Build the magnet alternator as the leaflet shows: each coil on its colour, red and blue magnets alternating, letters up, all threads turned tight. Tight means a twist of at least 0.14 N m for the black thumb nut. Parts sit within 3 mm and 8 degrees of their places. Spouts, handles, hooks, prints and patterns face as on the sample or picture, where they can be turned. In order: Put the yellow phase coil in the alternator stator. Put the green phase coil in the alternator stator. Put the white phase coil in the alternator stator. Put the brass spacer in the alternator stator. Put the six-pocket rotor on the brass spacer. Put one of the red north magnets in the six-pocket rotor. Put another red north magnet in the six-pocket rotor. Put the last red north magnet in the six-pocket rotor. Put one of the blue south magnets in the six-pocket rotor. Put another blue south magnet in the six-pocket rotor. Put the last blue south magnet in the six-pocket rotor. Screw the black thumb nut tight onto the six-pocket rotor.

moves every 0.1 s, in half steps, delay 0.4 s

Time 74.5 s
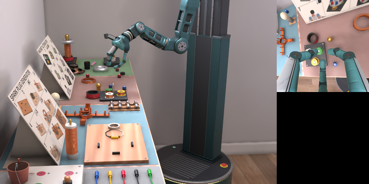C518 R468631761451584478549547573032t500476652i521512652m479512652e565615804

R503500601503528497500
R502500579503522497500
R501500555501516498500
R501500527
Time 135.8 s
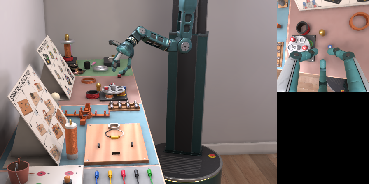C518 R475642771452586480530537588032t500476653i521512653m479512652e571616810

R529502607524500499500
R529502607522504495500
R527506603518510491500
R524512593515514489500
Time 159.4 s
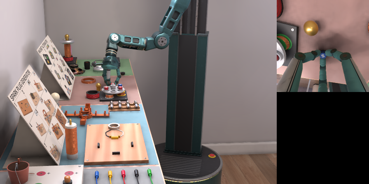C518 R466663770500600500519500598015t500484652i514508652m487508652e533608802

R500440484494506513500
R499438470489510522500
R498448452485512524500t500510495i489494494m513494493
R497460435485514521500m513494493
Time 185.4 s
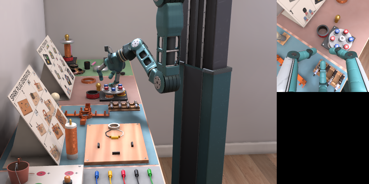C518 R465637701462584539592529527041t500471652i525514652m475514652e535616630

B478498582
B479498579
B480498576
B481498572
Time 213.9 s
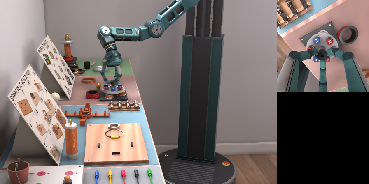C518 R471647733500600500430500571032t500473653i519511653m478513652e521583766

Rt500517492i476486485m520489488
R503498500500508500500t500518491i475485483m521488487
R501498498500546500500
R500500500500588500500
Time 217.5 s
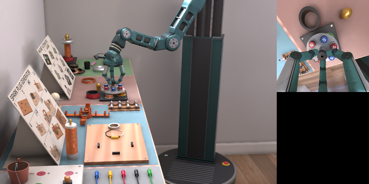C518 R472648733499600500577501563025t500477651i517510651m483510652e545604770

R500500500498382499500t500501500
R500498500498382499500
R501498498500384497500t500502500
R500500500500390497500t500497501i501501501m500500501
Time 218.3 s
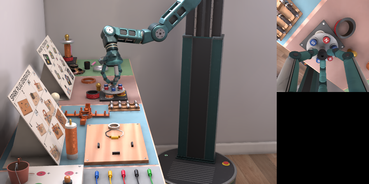C518 R471648733500600500443500582028t500476652i519511652m481511651e524587767

R502502501500610500500t500521491i475486485m523487485
R503500500500614500500t500520490i475486483m525486483
R503498500500616500500t500519491i476486485m524486485
R501498498499616502500i477487485
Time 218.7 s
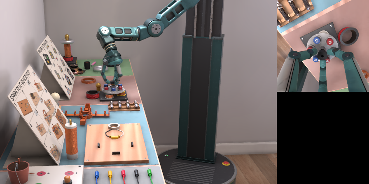C518 R471648733500600501449499586025t500476651i517510651m483510652e525588768

R501498498499616502500
R500498497500610503500t500515494i483490490m518489490
R500498497500584503500t500505498i494496497m506496497
R498496496500546503500t500499500i501500500m499500500
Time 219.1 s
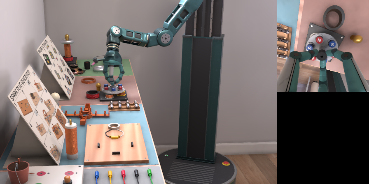C518 R471648734501600500529499596023t500477651i515509651m484509651e538600771

R498498499502480501500t500499500
R497498500502420501500t500498500i501500500m499501500
R497500500500390500500
R498500499500386500500i500500499m500500499
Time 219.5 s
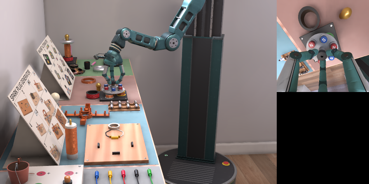C518 R472648733500600500578500563025t500476651i517510651m482510652e545604770

R498498499500386500500
R498498499498386499500t500501500i499499499
R498500499498384499500t500502500i498499499
R500500500498390499500t500500501i502501501m499500502
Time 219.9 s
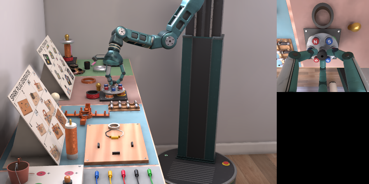C518 R471648733500600501521499598029t500475651i518511652m481511651e537599771

R500498500500416500500t500502501m501499502
R501498498500446500500t500503501
R501500498500474500500t500504500m502499500
Rt500500499
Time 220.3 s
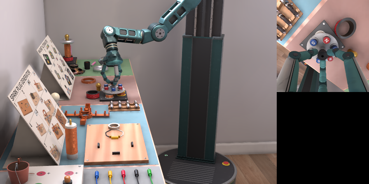C518 R471648733500600500443500582028t500476651i519511651m481511651e524587767

Rt500506497i492495496m510495495
Rt500509496i487493494m514492493
R500500500t500510496i486492494m515492492
Rt500511495i485491493m516491491
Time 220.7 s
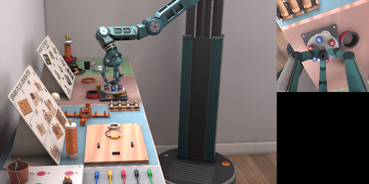C518 R471648733500600500424500565028t500478652i521512652m482511653e520582765

R500500500500526500500t500513494i483490491m519489489
R500500500500570500500
R499500502500602500500t500513494
R499500502500612500500t500514493i482490490m520488488
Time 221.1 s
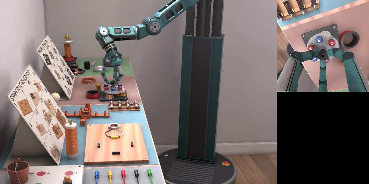C518 R471648733500600500424500565024t500479651i518511651m484509652e520582765

R499500502500614500500t500517492i480488488m522487486
R499500502502614501500t500519491i477487486m524486484
R499498502502616501500t500520490i476486485m526485483
R499498502500616503500
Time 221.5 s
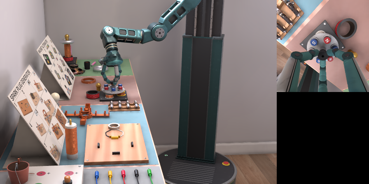C518 R471648733500600500477500597023t500479651i518510651m484509652e530593770

R499498502499598502500t500510496i488493494m514492493
R499498502499568502500t500499500i500500501m501500500
R499498502500514500500i501500500m499500500
R500500503503446500500t500498500i501501500m499501500
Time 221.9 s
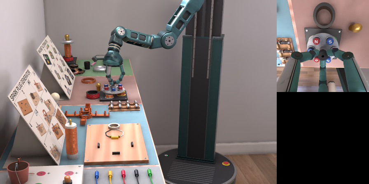C518 R471648733500600500557499582023t500480651i517510651m484509652e542602770

R500502503503402500500t500498499i501501499m499501499
R499502502500384500500i502501499
R500500500498382499500t500499500i501501500
R501498498498382499500m500500499
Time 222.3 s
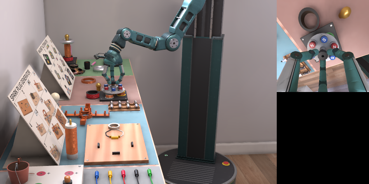C518 R471648733500600500567500574027t500477652i519511652m481511653e543603770

R501500498500384497500
R501500498500384497500
R501498498498402499500t500498501i498499501m502499501
R501498498498432499500
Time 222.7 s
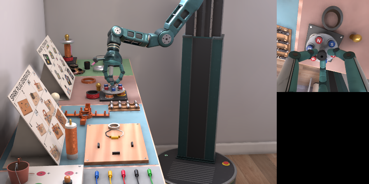C518 R471648733499600501491499600030t500475651i520512651m481511652e533596770

R500500500500486500500i498499501
R500500500500552500500t500501500i499500500m500500499
R500500500500598500500t500509497i490494495m510494495
R503500500500614500500t500518492i480489488m520488488
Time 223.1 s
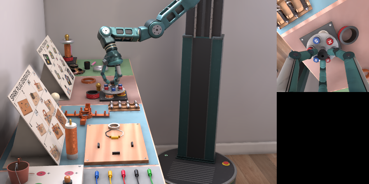C518 R471648733500600500429500571030t500474652i520511652m482511652e521584766

R503500500500616500500t500521489i475485483m526485483
R501498498499614502500t500519490i476486484
R501498498499614502500m524486484
R501498498499614502500t500518491i477487485
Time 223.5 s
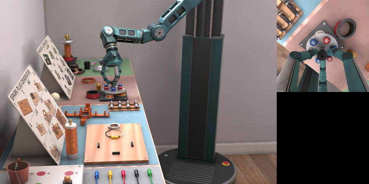C518 R471648733500600501477499597024t500477651i517510651m484509651e530593770

R498496499499598502500t500509496i488493493m513493493
R498496499499568502500t500501500i499500500m501500500
R498498499500514500500t500499500i501500500m499500500
R497498500500448500500t500498500i501501500m499500500
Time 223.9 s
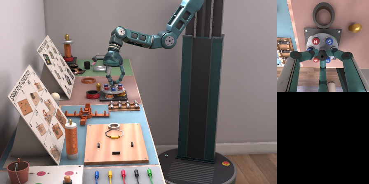C518 R471648733500600500557500582023t500478651i516509651m484509651e542602770

R499500502501402498500
R500500500500386500500m500500499
R500500500500382500500
R500500500498382499500
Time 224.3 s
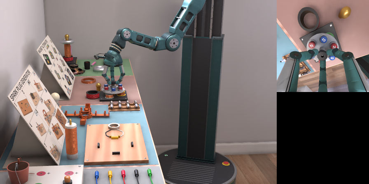C518 R471648733500600500567500574027t500476651i518510651m482511652e543603770

R500500500498382499500t500501500
R500500500498384499500
R501498498500402497500t500497501i498499501m502499501
R503498497500432497500i502501501
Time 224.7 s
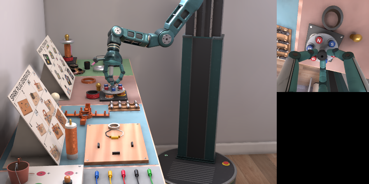C518 R471648733499600501491499600028t500475651i518511651m481511651e533596770

R501500498500486500500i502501501
R500500500500552500500t500504499i495497498m503498498
R502500501500598500500t500513495i484491492m514492492
R503500500500614500500t500521491i475486485m523487485
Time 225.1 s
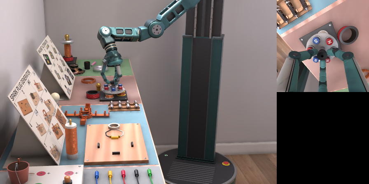C518 R471648733500600500429500571029t500473652i519511652m482510652e521583766

R503500500500616500500t500520491i475486484m524486484
R501498498499616502500
R501498498499616502500i477487485
R500498497499614502500
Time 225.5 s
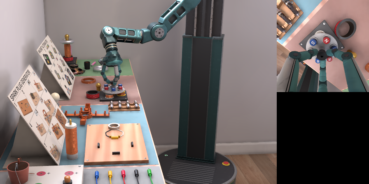C518 R471648734500600501477499597023t500477651i516509651m484509651e530593770

R498498496499598502500t500510496i488493494m512493494
R497498497500568503500t500499500i499500500m501500500
R497498497502514501500i501500500m499500500
R498500499501448498500t500498500i501500499m499500499
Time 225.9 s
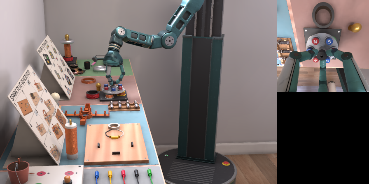C518 R472648734501600500557500582023t500477651i516509651m484509651e542602771

R497500500501402498500i500500499m500500499
R497500500500384500500
R499500502498382499500
R500500500498382499500t500502500
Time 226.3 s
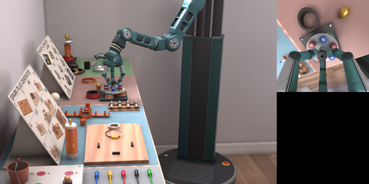C518 R472648733500600501567500574027t500476651i518510652m482510651e543603770

R500498500498382499500
R501498498500384497500
R501498498500402497500t500497501i503502501m501499501
R501498498498430499500
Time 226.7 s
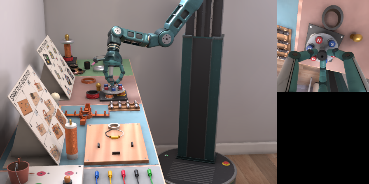C518 R471648733499600501491499600028t500475651i518510651m482511651e533596770

R503498500498460499500t500499501i501501501m498501501
Rt500509497i490494496m509495496
Rt500518493i479488489m519489489
Rt500522490i473484483m525486484
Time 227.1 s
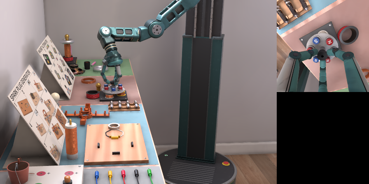C518 R471648733500600500429500571030t500474652i520512652m482511652e521584766

R501500498500500500500t500516492i477487486m521488487
R501500498500524500500t500512495i482490491m515491492
R500500500502568501500
R500500500502602501500t500513494i481489489m516491490
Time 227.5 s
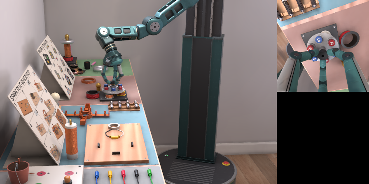C518 R471648733500600500425500566023t500479651i518510651m484509651e520582765

R500500500500614500500t500515492i479488487m519489488
R500500500499616502500t500518491i476486485m521488486
R498500499499616502500i475486484m522487485
R498500499500614500500
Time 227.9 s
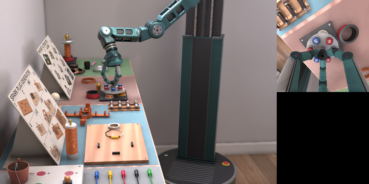C518 R471648733500600501458499591023t500478651i518510651m484509651e527590768

R497500500500614500500
R497500500499598502500t500510496i487492494m512493494
R497500500500568503500t500501500i500500501m501500500
R497500500502514501500t500499500i501500500m499500500
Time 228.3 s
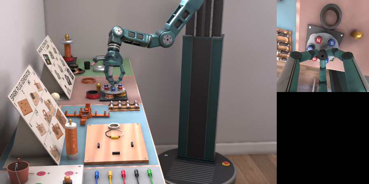C518 R472648733501600500539499592023t500478651i517510651m484509650e539601771

R499500502501448498500t500498500i501501500m499500500
R497502503501402498500i501500499m500500499
R499502502500384500500m500500499
R500500500498382499500
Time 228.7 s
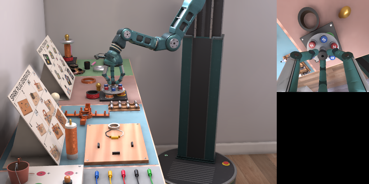C518 R471648733499600500576501565026t500477651i519511652m482510652e545604769

R500500500498382499500
R500500500498382499500
R500500500500382497500
R501498498500402497500t500498501i498499501m498501502
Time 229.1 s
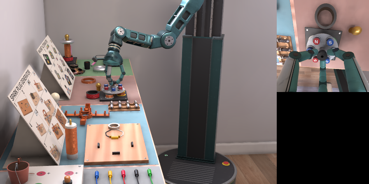C518 R471648733499600501513499599029t500476651i519511651m481511651e536599771

R501498498498432499500t500498501m497502502
R501500498498486499500i498499501
R500500500500552500500t500504499i496497498m505497498
R502500501500598500500t500513495i485492492m516491492
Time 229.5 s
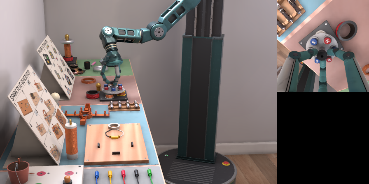C518 R471648733500600500437500578029t500475651i519511652m481511651e523586767

R504500501500614500500t500521491i476486485m526485485
R503498500500616500500t500520490i475485483m525486484
R503498500500616500500
R501498498499616502500
